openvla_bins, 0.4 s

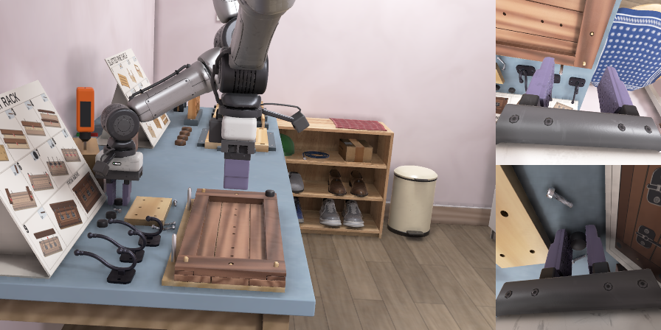R -287 74 1416, -6 97 25, -100 -6 -1, 21. L -19 18 1045, -6 96 26, -1 26 -97, 56. Base. Camera 462, 6 -97 -25

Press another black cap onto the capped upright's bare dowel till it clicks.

130 117 125 128 128 128 0 128 128 128 128 128 128 153 128 128 128
